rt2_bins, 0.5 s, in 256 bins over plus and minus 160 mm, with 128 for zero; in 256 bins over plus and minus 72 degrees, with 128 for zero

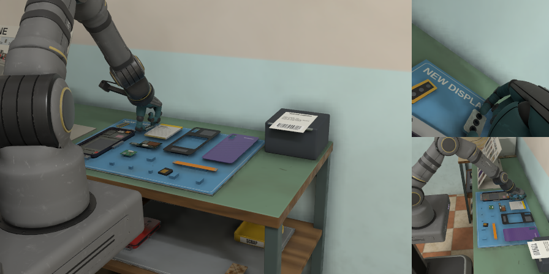R 579 163 827, 3 17 -98, 99 -12 1, 16, tips 14 19 91, 14 58 92, 5 37 55. Base. Camera -429 -538 1278, 82 44 -36, 46 -89 -3

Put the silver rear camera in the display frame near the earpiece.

0 94 165 146 127 123 135 251 128 128 128 128 128 128 128 128 128 128 128 128
